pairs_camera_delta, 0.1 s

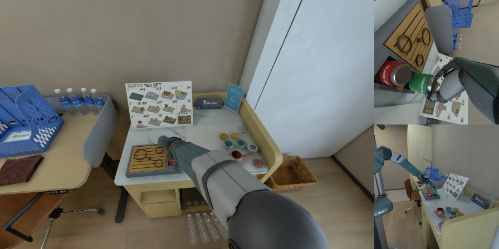R -81 91 723, 26 7 96, -92 -27 27, 25, tips 15 19 124, 16 73 125, 6 45 63. Base. Head 60 45. Camera 695, 0 -71 -70

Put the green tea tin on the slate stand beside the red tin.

position x=+0 y=+2 z=+2 rotation rx=-0.3 ry=+0.0 rz=+0.4 grip=-15 thumb thumb_x=+1 thumb_y=+17 thumb_z=-3 index index_x=+2 index_y=-15 index_z=-3 middle middle_x=+0 middle_y=+0 middle_z=+0 | base forward=+0 left=+0 turn_left=+0.0 | head pan=-0.1 tilt=+0.0
